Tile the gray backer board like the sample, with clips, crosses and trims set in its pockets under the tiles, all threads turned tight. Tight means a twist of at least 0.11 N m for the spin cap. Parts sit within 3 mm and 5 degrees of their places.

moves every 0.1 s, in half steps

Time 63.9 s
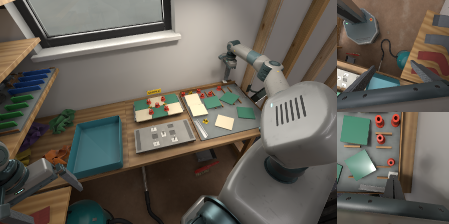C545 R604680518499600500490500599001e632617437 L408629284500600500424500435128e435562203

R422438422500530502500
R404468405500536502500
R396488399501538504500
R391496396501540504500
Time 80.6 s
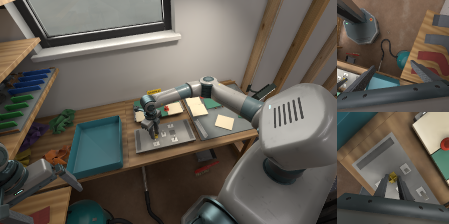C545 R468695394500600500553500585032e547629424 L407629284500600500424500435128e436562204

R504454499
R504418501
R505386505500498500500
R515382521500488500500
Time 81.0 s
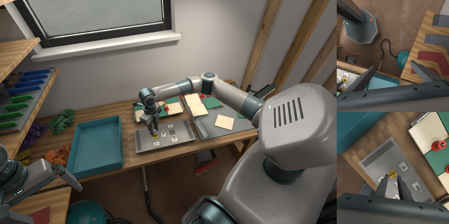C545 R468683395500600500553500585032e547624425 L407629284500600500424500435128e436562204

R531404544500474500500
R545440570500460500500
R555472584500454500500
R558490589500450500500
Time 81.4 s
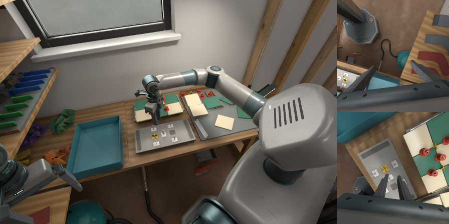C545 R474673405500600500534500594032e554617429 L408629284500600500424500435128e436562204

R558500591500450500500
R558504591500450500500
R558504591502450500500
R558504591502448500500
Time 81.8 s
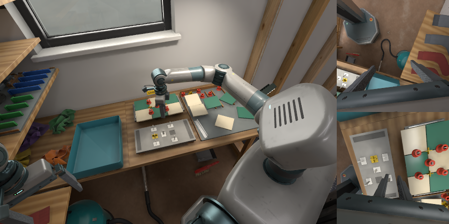C545 R483674420500600500506500600032e565617434 L407629284500600500424500435128e436562203

R558504591502448500500
R558504591500448500500
R558504591500450500500
R558504591500450500500
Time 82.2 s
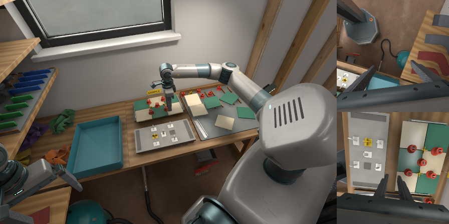C545 R492675435500600500478500598032e576618437 L408629284500600500424500435128e436562203

R558504591500450500500
R558504589500448500500
R558504589500448500500
R558504589502448500500
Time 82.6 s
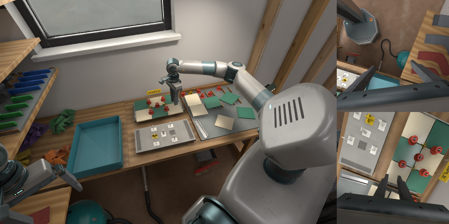C545 R501675449500600499451500587032e584618439 L408629284500600500424500435128e435562203

R560504591502448500500e543492506
R558504591502448500500
R558504591500450500500
R558504589500450500500
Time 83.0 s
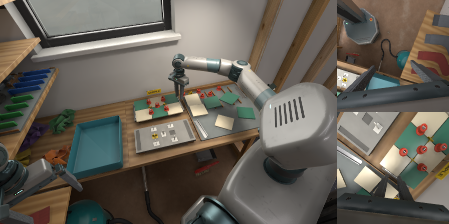C545 R510676464500600500429500570032e591617440 L408629284500600500424500435128e435562203

R558504591500450500500
R558504591502448501500
R558504591502448501500
R558504589502448501500
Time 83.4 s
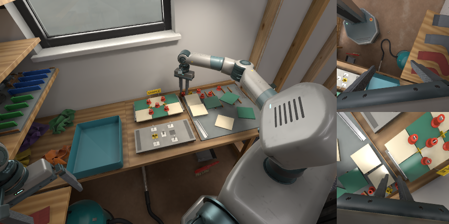C545 R519677479499600500412500547032e595617440 L408629284500600500424500435128e435562203

R558504589502448500500
R558504589502448500500
R558504589502450500500
R555516584502452500500
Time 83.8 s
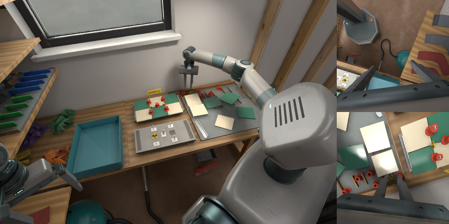C545 R528678493500600500402500520032e595617440 L408629284500600500424500435128e435562203

R548538575502458500500
R536556555502468500500
R522562534502480500500
R511550514
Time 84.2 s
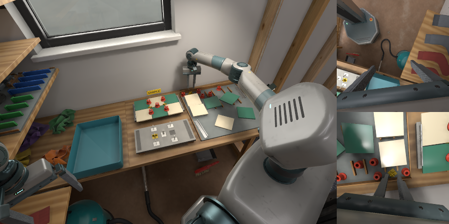C545 R533687502500600500400500503032e592620440 L408629284500600500424500435128e435562203

R505530503
R502512500
hold
hold
hold
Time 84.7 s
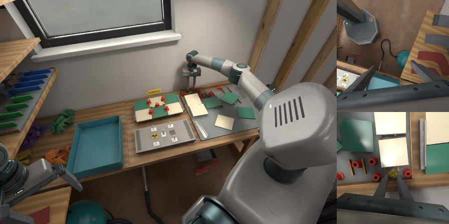C545 R534690503500600500400500502032e592621440 L408629284500600500424500435128e435562203

hold
hold
R501498496
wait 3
R502514500
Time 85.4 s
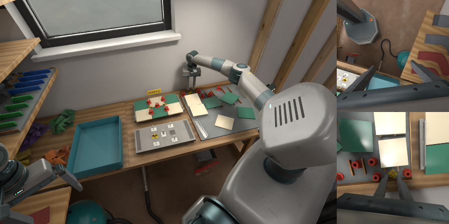C545 R533690502500600500400500502032e592622440 L408629284500600500424500435128e435562203

R502532500
R502544500500498500500
R502546500
R501542498
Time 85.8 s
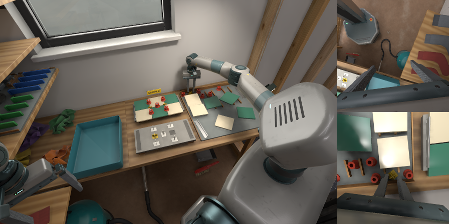C545 R534695502500600500400500502032e592624440 L408629284500600500424500435128e435562203

R501538498500500500500
R501524498
hold
hold
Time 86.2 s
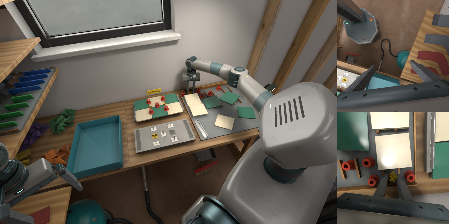C545 R533701502500600500400500502032e591627440 L408629284500600500424500435128e435562203

R504500499500500500468
hold
hold
hold
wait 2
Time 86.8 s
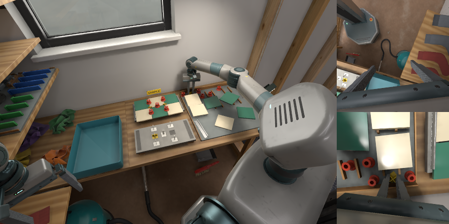C545 R534701502500600500400500502022e591627440 L408629284500600500424500435128e435562203

R501470498
R501440498
R499398496
R497376488500502500500
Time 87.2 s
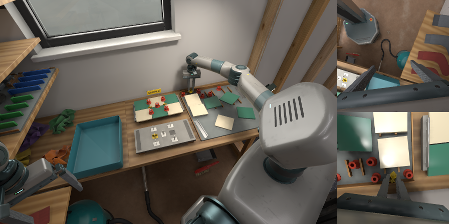C545 R534694502500600500400500502022e592623440 L408629284500600500424500435128e435562203

R486380458500506502500
R474402426500512502500
R462438392501516504500
R454468373501518504500
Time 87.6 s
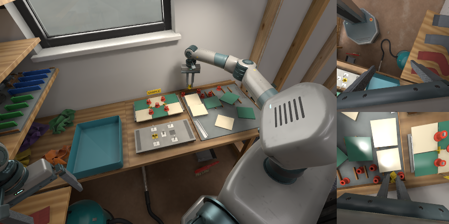C545 R529676491499600502400499508022e598616441 L408629284500600500424500435128e435562203

R449488362499520504500
R446498359499522504500
R448500356499522504500
R446500357499522504500
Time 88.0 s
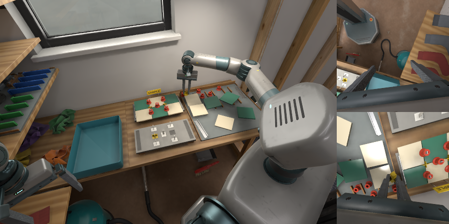C545 R520675469497600503402496520022e603617441 L408629284500600500424500435128e435562203

R447498354499520504500e484504500
R445500355499522504500e475500500
R445500355499522504500
R446500357499522504500
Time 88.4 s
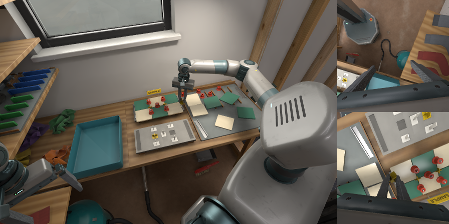C545 R513675449495600504405494530022e600617441 L408629284500600500424500435128e435562203

R446498359497520505500
R446498359497520507500
R448500358499520506500
R448500358499522506500
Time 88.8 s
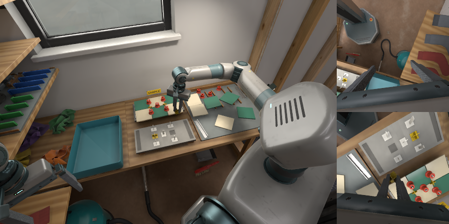C545 R503675424493600505410491542022e591618440 L408629284500600500424500435128e435562203

R448502358499522504500
R450510366499520504500
R461542396499516504500
R476572432
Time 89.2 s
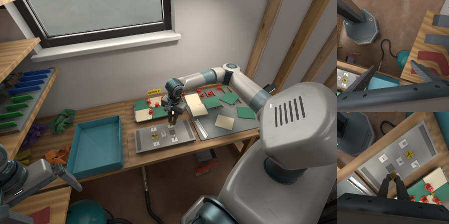C545 R495679404491599506415489551022e577619438 L407629284500600500424500435128e435562204

R490584465e477546491
R499572486
R501544496
hold
